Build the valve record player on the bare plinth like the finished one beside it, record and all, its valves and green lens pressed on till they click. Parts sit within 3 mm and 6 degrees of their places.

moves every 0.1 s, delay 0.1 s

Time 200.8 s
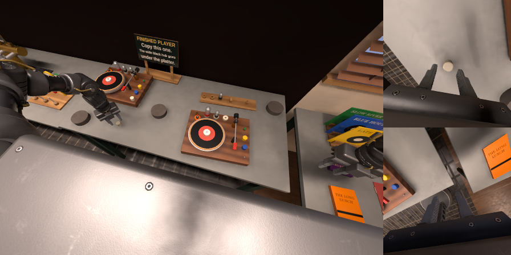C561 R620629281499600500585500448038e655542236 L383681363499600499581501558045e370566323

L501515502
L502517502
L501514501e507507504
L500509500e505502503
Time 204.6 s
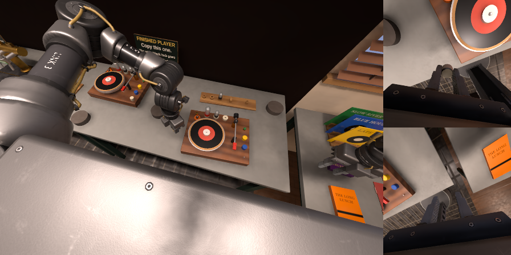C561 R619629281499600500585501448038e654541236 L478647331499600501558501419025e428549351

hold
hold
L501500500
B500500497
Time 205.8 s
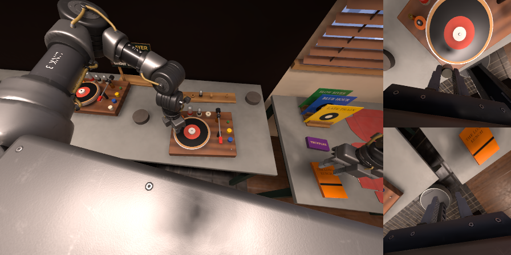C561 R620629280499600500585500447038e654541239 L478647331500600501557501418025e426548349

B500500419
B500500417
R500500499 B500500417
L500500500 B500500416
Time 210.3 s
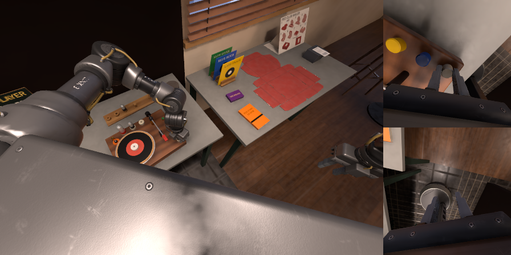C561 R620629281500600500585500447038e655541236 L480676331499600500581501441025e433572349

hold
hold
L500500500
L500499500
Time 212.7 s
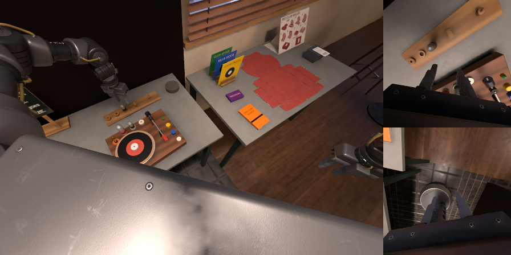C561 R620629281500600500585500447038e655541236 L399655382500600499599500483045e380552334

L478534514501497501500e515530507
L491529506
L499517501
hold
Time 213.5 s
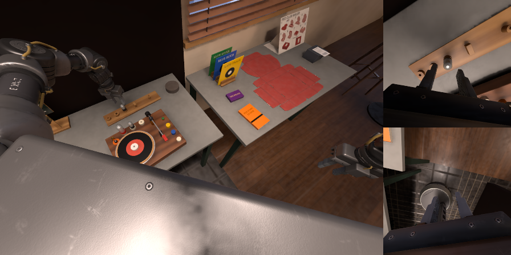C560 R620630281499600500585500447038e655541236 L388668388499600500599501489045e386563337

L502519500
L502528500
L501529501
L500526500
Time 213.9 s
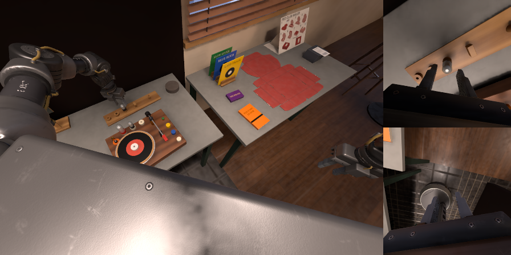C561 R620630281500600500585500447038e655541236 L388674389499600500599501489045e389568337

L500520500
L500512500
L499506499500500500460
L500502500500500500460
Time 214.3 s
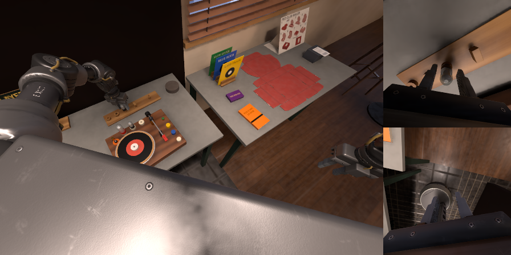C561 R620630281500600500585500447038e655541236 L388682388499600500599501489045e393575338

L500501500500500500460
hold
L500501500500500500469
hold
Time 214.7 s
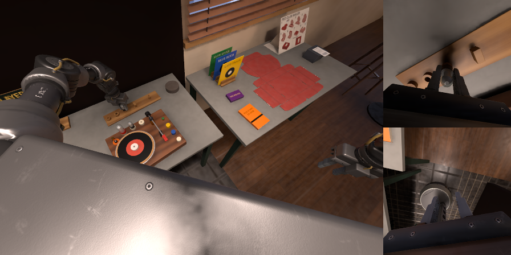C561 R620630281500600500585500447038e655541236 L388683388499600500599501489024e394575338

hold
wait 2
L500490499
L502480498
L513473489
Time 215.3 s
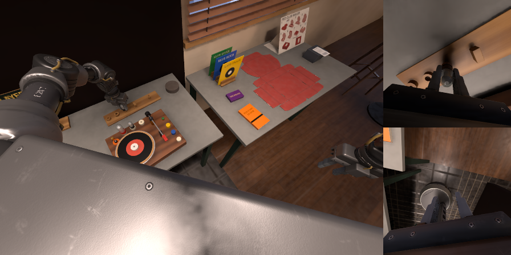C561 R620630281499600500585500447038e655541236 L388681388499600500599501489024e393575338

L528474476
L541477465
L548480459
L553483456
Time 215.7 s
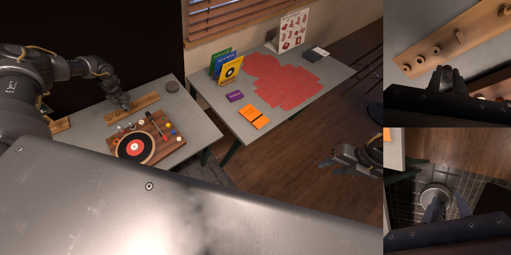C561 R620630281500600500585500447038e655541236 L400672379499600501599501489024e383565334

L552484458e494491497
L548487461e500493501
L541490466e503496503
L528500476e506503504
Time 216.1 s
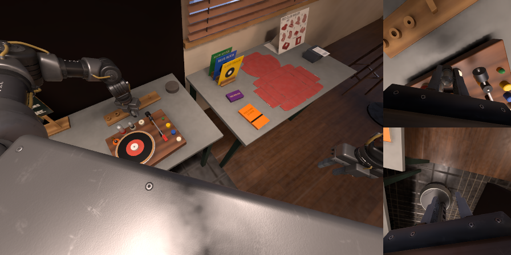C561 R620630281500600500585500447038e655541236 L418666364499600501599501489024e379561332

L516509487e507506504
L505511495
L500506499500500499500
hold
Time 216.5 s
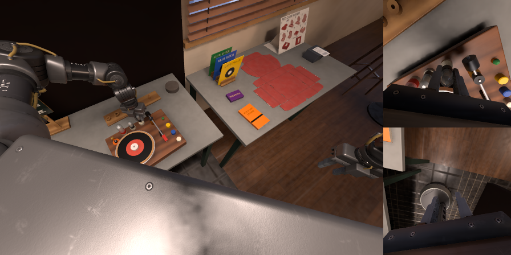C561 R620630281499600500585500447038e655541236 L424668359499600500599501489024e382562334

hold
hold
L500501500
L500503501
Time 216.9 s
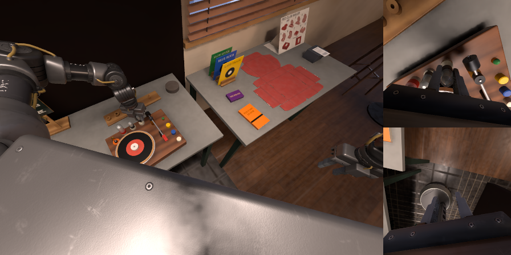C561 R620630281500600500585500447038e655541236 L424668359500600500599500489024e381562334

L499505501499500500500
L499505500
L500505500
L501505499
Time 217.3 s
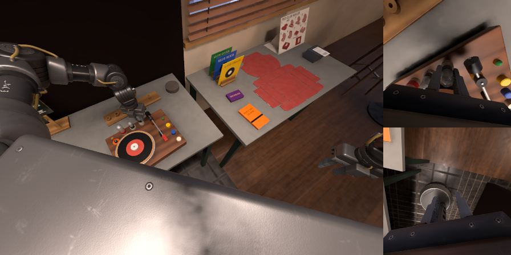C561 R620629281500600500585500447038e655541236 L423670359500600499599500489024e382563334

L500505500
L500505500
L500504500
hold
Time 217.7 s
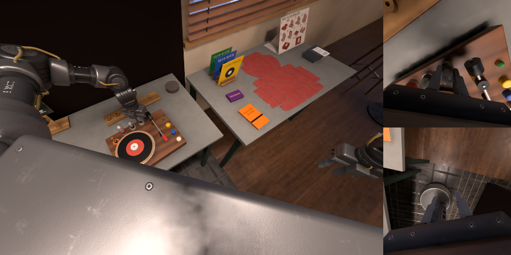C561 R620630281500600500585500447038e655541236 L424672359500600500599500489024e382564334

hold
hold
L500503500
L499506500
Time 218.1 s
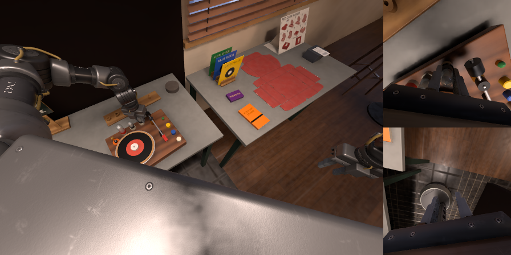C561 R620630281500600500585500447038e655541236 L424672359500600500599500489024e383565334

L499508500
L499510500
L499511500
hold
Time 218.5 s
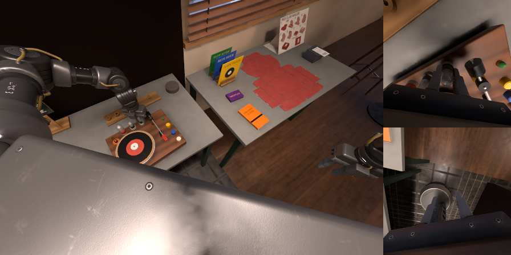C560 R619630281499600500585501447038e654541237 L423673360499600500599501489024e382565335

L499507500
L499504500
L499501500
L499498500
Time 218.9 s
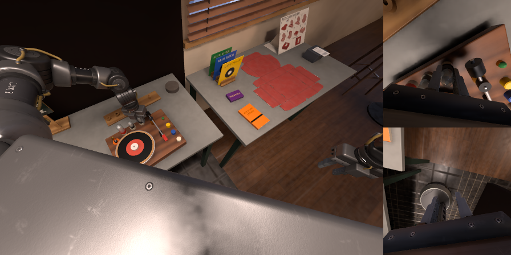C560 R619630281499600500585501447038e655541236 L423673359500600500599500489024e383565334

L500497500
hold
hold
hold
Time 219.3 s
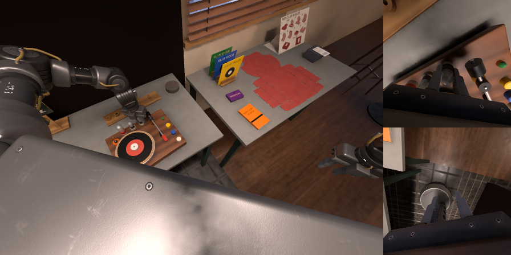C561 R620629281500600500585500447038e655541236 L424673358500600500599500489024e383565334

L500499499500500500500
hold
hold
hold
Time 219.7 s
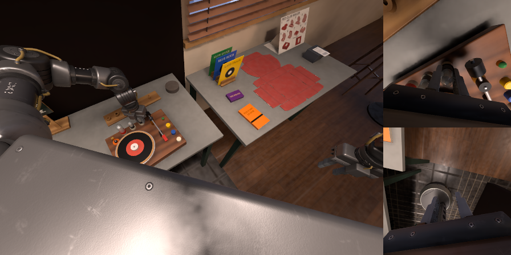C561 R620629281500600500585500447038e655541236 L424673358500600500599500489024e383565334

L500500500
hold
hold
hold
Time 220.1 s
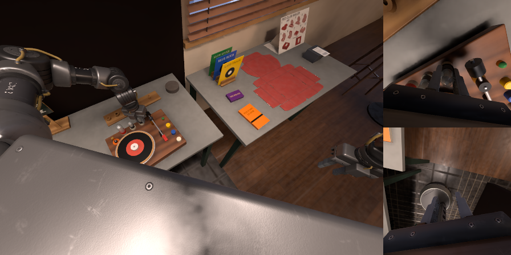C561 R620630281500600500585500447038e655541236 L424673359500600500599500489024e383565334

L500500500500500500515
hold
hold
hold
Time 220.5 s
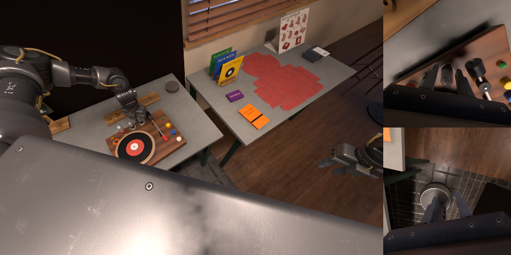C561 R620630281500600500585500447038e655541236 L424673359500600500599500489039e383565334

hold
L500493499
L499483499
L497470496500501500500
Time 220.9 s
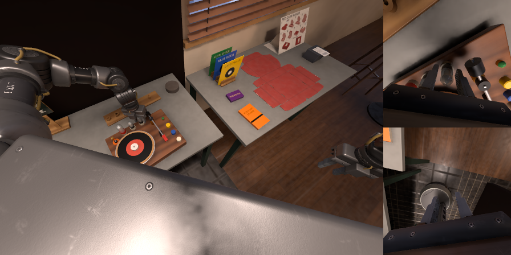C561 R620630281500600500585500447038e655541236 L424671358500600500599500489039e382565334

L494461489500504500500
L490454480500507500500
L486451471500511500500
L483450465500513500500
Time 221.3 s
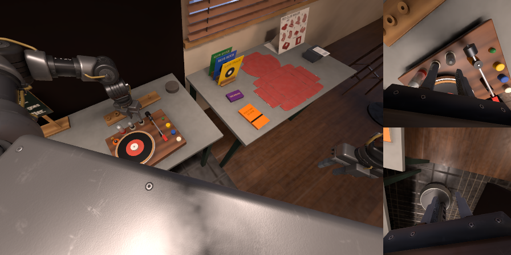C561 R619630281499600500585500447038e655541236 L421656353500600500598500483039e376557330

L481451463499513500500
Re500499500 L482454466499512500500e473477471
L485459471499511500500e480477475
L489468477499509500500e485480480
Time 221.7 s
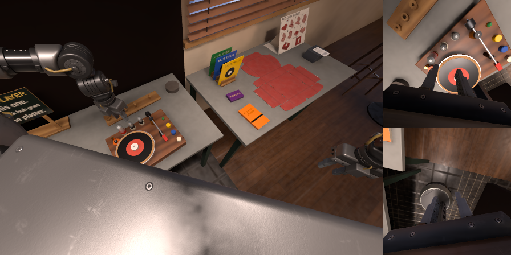C561 R620630281499600500585500447038e655541236 L414638340500600501594500466039e364548319

L492477483499506501500
L495487490499503501500
hold
L499499500500501500500
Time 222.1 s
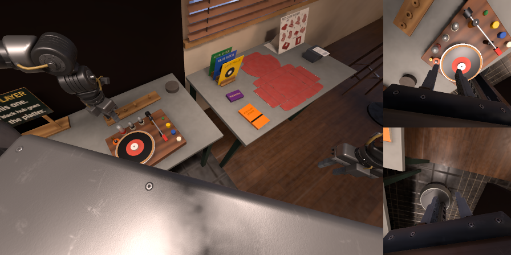C561 R619629281499600500585500447038e655541236 L411629335499600500591501460039e359543313

hold
L500500500
hold
hold
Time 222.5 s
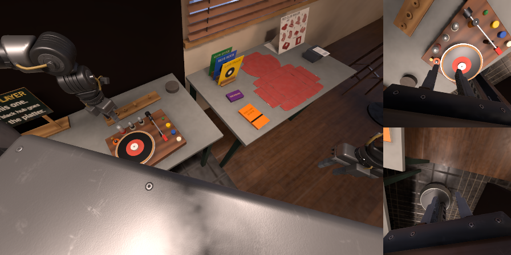C561 R620629281500600500585500447038e655541236 L411629335499600500591501459039e359543312

hold
hold
hold
hold
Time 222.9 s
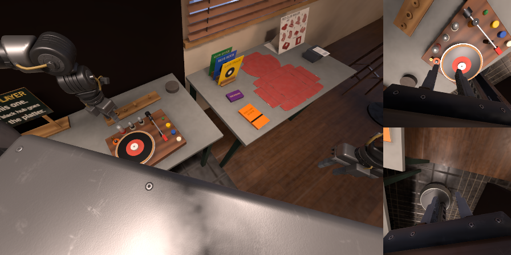C561 R620629281500600500585500447038e655541236 L411629334499600500591501459039e359543312

hold
hold
hold
hold
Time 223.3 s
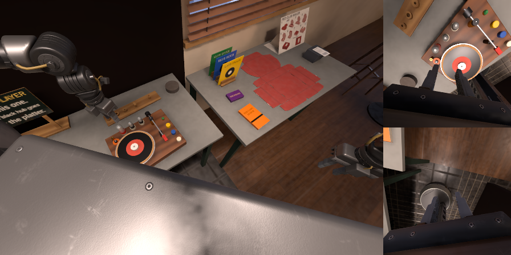C561 R620629281500600500585500447038e655541236 L411629334499600500591501459039e359543312

done
